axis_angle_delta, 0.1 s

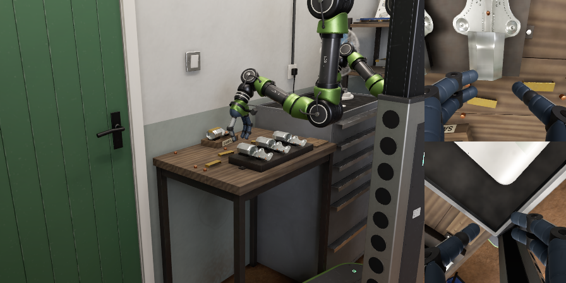R 408 -197 187, 0 0 -100, -52 -85 0, 39, tips 0 -29 145, 12 28 146, -12 28 146. L 393 366 108, 1 0 -100, -16 99 0, 43, tips 0 30 145, 12 -30 147, -12 -30 147. Base. Camera -891 1354 558, 80 -53 -28, -56 -83 -2

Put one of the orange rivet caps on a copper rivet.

right position: 0.1 0.0 0.0; gripper: 3.9; thumb: 0.0 0.0 0.0; index: 0.0 -0.1 0.0; middle: 0.0 -0.1 0.0
left position: 5.8 3.9 0.3; rotation: -0.08 -0.18 -0.98 4.9; gripper: 2.2; thumb: 0.0 -1.2 0.0; index: 0.0 1.2 0.0; middle: 0.0 1.2 0.0
base: 0.0 0.0 0.0
